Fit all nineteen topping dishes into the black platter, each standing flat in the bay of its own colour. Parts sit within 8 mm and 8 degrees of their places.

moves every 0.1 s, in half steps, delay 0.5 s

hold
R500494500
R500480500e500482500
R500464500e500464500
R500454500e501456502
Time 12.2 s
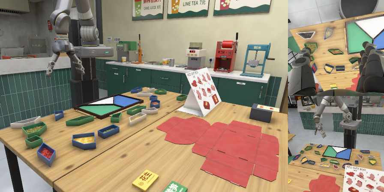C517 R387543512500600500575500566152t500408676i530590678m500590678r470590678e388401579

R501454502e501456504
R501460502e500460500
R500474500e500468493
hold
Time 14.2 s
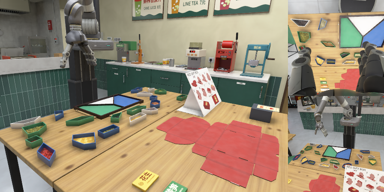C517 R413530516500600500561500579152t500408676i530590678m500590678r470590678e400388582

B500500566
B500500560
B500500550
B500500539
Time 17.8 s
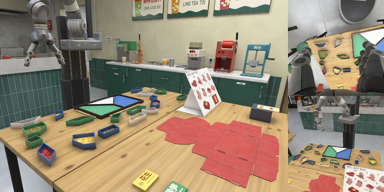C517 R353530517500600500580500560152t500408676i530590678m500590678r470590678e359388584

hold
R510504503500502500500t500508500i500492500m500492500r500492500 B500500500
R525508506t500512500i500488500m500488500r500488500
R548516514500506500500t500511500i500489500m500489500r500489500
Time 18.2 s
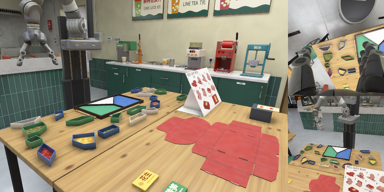C517 R347530517500600500583500556152t500408676i530590678m500590678r470590678e356388584

R570524520500508500500t500509499i500490499m500490499r500490499
R596532528500510500500t500507499i500489499m500489499r500489499
R614538532500514500500t500507500i500489500m500489500r500489500
R624542535500516500500t500507500i500488500m500488500r500488500
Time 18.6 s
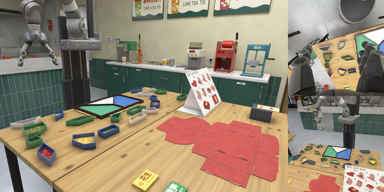C517 R349531518500600500583500555144t500415677i530582679m500582679r470582679e357388584

R625544536500514500500t500507500i500488500m500488500r500488500
R624542535500514497500t500508500i500488500m500488500r500488500
R622542536500514497500t500509499i500495500m500495500r500495500
R622542536499514498500t500509499i500495500m500495500r500495500
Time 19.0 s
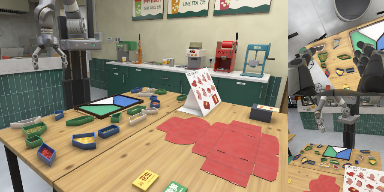C517 R369538523500600500588500548121t500425676i530568678m500568678r470568678e366389582

R625542536499514498500t500510500i500496500m500496500r500496500e589528495
R625542536500516497500t500510500
R624542535502516499500t500505500i500496500m500496500r500496500
R622542533500514500500t500501500i500499500m500499500r500499500
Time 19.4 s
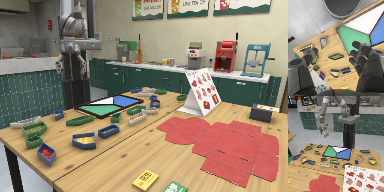C517 R397548531500600500593500538099t500433676i530556678m500556678r470556678e381393578

R624542535499514498500t500503500
R625542536499514498500t500507500i500497500m500497500r500497500
R622540536499514498500t500503500i500501500m500501500r500501500
R622542536500514497500
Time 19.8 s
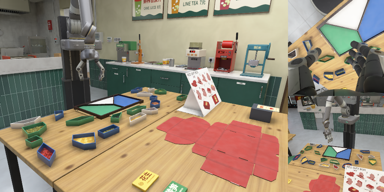C517 R424557539500600501597499526085t500443676i530552678m500552678r470552678e401400578

R624542535500514497500e578556534
R624542535499514498500
R624542535499514498500
R624542535498514497500
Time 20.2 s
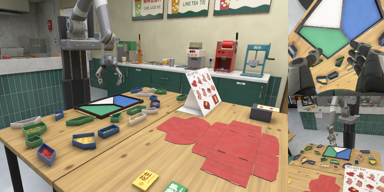C517 R451567547500600500599500515080t500447676i530550678m500550678r470550678e421410582

R624542535499514496500
R622546533500514497500
R620550533499514498500
R608548531499514498500
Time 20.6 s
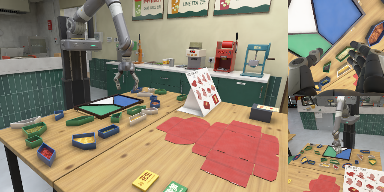C517 R479576555500600501600500504082t500447676i530552678m500552678r470552678e438424591

R592540526499512496500
R568530517499508496500
R544522509
R521512502499502498500
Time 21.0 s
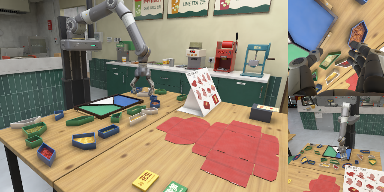C517 R506586562501600500600499492082t500447676i530552678m500552678r470552678e452443599

hold
R499498498
hold
hold
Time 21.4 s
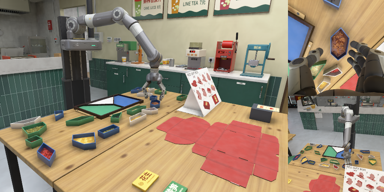C517 R522594567501600500599499486082t500447676i530552678m500552678r470552678e457458604

hold
hold
hold
R499500498
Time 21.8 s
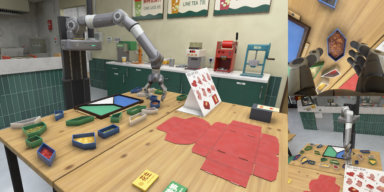C517 R522594567502600500599498485082t500447676i530552678m500552678r470552678e457459604

R500500497
hold
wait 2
R501506504
R505514506
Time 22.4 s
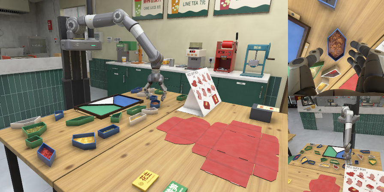C517 R522594567502600500599498485082t500447676i530552678m500552678r470552678e457459604

R504526505500498500500
R501534502
R500530500
R500520500
hold
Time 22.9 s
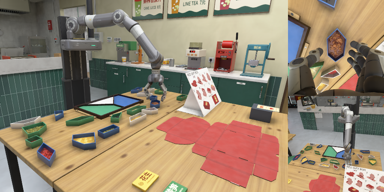C517 R523596567502600500599498485082t500447676i530552678m500552678r470552678e457461604

R500502500
hold
Rt500504500i500496500m500496500r500496500
Rt500512500i500488500m500488500r500488500
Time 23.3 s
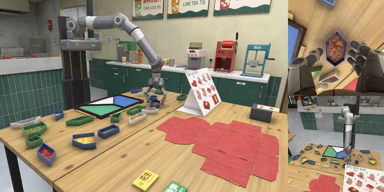C517 R523602568502600500599498486082t500447676i530552678m500552678r470552678e458466603

Ri500488500m500488500r500488500
Rt500502500i500499500m500499500r500499500
Rt500504500i500500499m500500499r500500499
Rt500508498i500498499m500498499r500498499
Rt500510498i500495499m500495499r500496499
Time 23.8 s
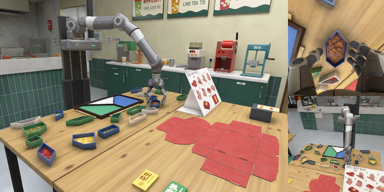C517 R523602568502600500599498486079t500448676i530550678m500550678r470550678e458467603

Rr500496500
Rt500509499i500493500m500493500r500493500
hold
hold
R498490501
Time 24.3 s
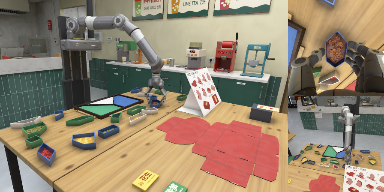C517 R523602568502600500599498486065t500455676i530544678m500544678r470544678e458467603

R497478500
R500462500e499466508
R498452501e500460510
R491462504e496458508
R478478511500498500500e496460508
R458486521500494500500e494450509
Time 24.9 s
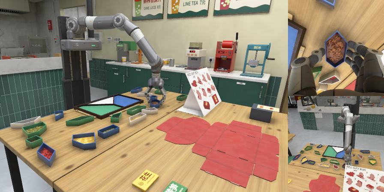C517 R523600568502600500599498486065t500455676i530543678m500543678r470543678e457464603

R438486534500492500500
R414490545501490502500
R395496554501488502500
R388500557501488502500
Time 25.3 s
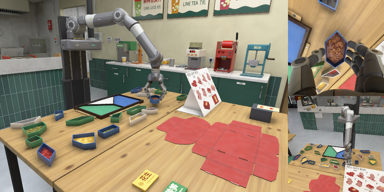C517 R521593569502600499599498487065t500455676i530543678m500543678r470543678e457455605

R386498558501488502500
R386498558500488503500
R386500558500488503500
R387502560501486502500
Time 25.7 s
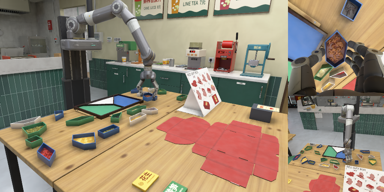C517 R503591578503600500600497495065t500455676i530543678m500543678r470543678e453440607

R389504556501486502500
R400504550501490502500
R415506544501492502500
R440508533501492502500
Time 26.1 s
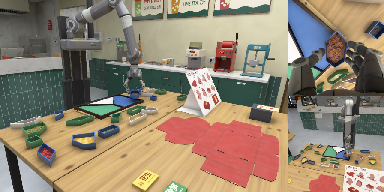C517 R478591591503600499600497504065t500455676i530543678m500543678r470543678e448428606

R458512521
R477516510501498502500
R492518503
R500512500
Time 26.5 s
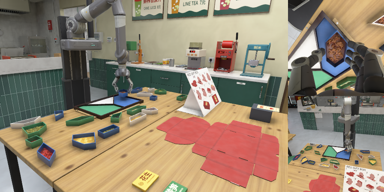C517 R456592602503600500599497513065t500455676i530543678m500543678r470543678e445424604

hold
hold
hold
hold
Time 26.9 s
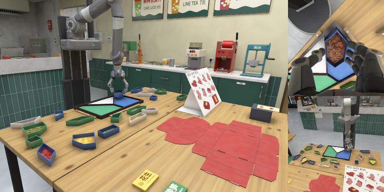C517 R450595605502600500599498515065t500455676i530543678m500543678r470543678e446426603

hold
hold
R501500502
hold
hold
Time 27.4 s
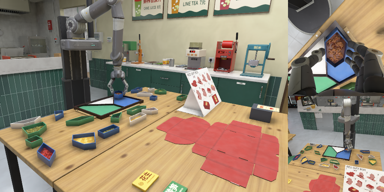C517 R451596605502600501599498515065t500455676i530543678m500543678r470543678e446428602

R500498500
hold
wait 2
R500502500499498498500
R500506500
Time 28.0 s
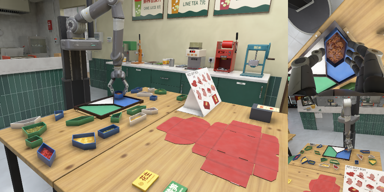C517 R451596605502600501599498515065t500455676i530543678m500543678r470543678e446428602

R498512501
R495512504
R492510506
R495508506
R498508504
hold
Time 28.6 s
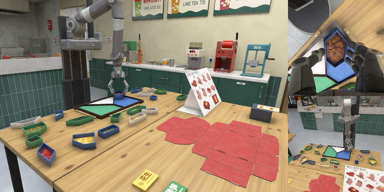C517 R451597605503600500599497516065t500455676i530543678m500543678r470543678e447429602

hold
hold
hold
Rt500508499i500496499m500496499r500496499
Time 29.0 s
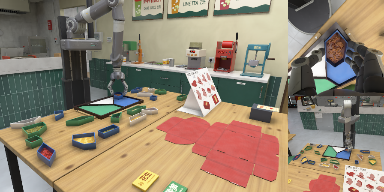C517 R450599606503600500599497516065t500455676i530543678m500543678r470543678e448431602

Rt500503500i500499500m500499500r500499500
Rt500499500i500501500m500501500r500501500
Rt500498500i500502500m500502500r500502500
Rt500497500i500503500m500503500r500503500
Rt500496500i500504500m500504500r500504500
Rt500496500i500504500
Rm500503500r500503500
hold
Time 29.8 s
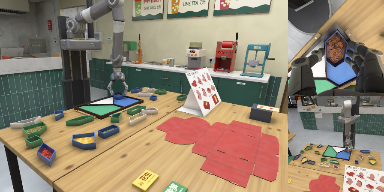C517 R450599606503600500599497516070t500452676i530546678m500545678r470545678e448432602

Rm500501500
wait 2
R500494500
R500486500
R499474498
R500468497t500504500i500496500m500496500r500496500
R507470492500494500500t500505500i500495500m500495500r500495500
R516474481500486500500t500505500i500495500m500495500r500495500
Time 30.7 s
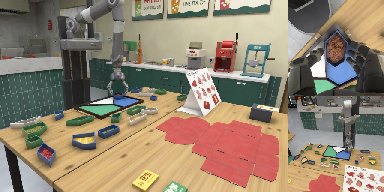C517 R450599606503600500599497516076t500449676i530549678m500549678r470549678e448431602

R531478462501474502500t500505500i500495500m500495500r500495500
R547480442501460502500t500503500i500499500m500498500r500498500
R565488421500444500500t500503500i500498500m500498500r500498500
R579496403500434500500t500503500i500498500m500498500r500498500
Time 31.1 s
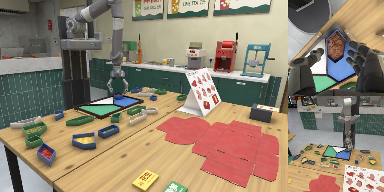C517 R450593606503600500598497518071t500451676i530546678m500546678r470546678e445425603

R585500396500428500500t500501500i500499500m500499500r500499500e483528438
R585500396500428500500
R584500399500428500500
R583500397499428498500
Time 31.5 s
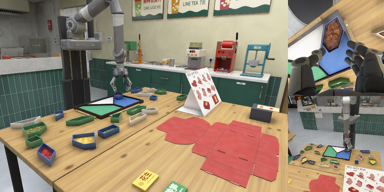C517 R461589594503600501589497546064t500455676i530543678m500542678r470543678e442423598

R583500397499428498500
R583500397502428499500
R577502407502432499500
R571504414499440498500
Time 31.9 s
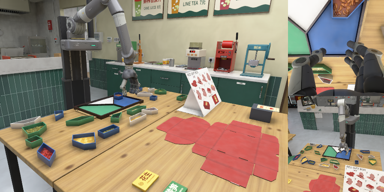C517 R479589571500600503551498586062t500456676i530542678m500541678r470542678e438431584

R565508423498446497500
R557510432499452498500
R551514442499458498500
R542520453498466497500
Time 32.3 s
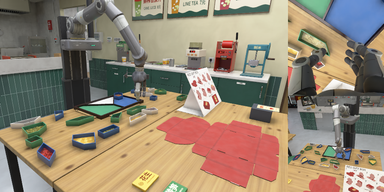C517 R497589549499600504499496600062t500456676i530542678m500541678r470542678e435447570

R531522464498474497500
R516514481499486498500
hold
hold
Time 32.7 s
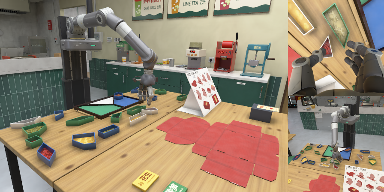C517 R509591534498600504462496593062t500456676i530542678m500541678r470542678e437467569

hold
R502500499
hold
hold
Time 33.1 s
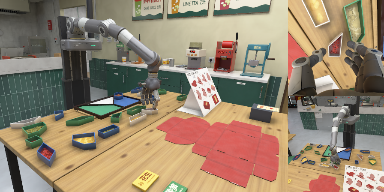C517 R513595529498600503451496587062t500456676i530542678m500541678r470542678e439479571

hold
R500510497
R500520497
R499528498
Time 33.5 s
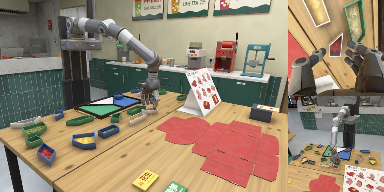C517 R513595529498600503452497587062t500456676i530542678m500541678r470542678e439479571

R502528499
R500526500
R500518500
hold
hold
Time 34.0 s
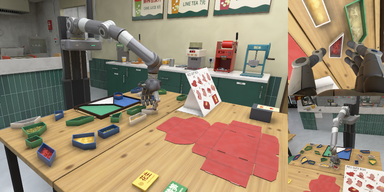C517 R514597529498600503452497587062t500456676i530542678m500541678r470542678e439484572

Rt500504500i500496500m500496500r500496500
R500500500t500512500i500488500m500488500r500488500
Rt500512500i500488500m500488500r500488500
Rt500503500i500499500m500499500r500499500
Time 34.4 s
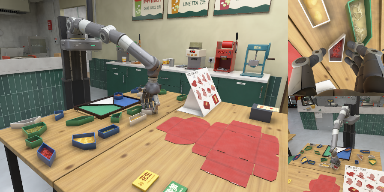C517 R513602529498600503452497587062t500456676i530542678m500541678r470542678e440489574

Rt500505498i500498499m500498499r500498499
Rt500509498i500496499m500496499r500496499
Rt500510498i500494499m500494499r500494499
Rt500510498m500494499r500494499
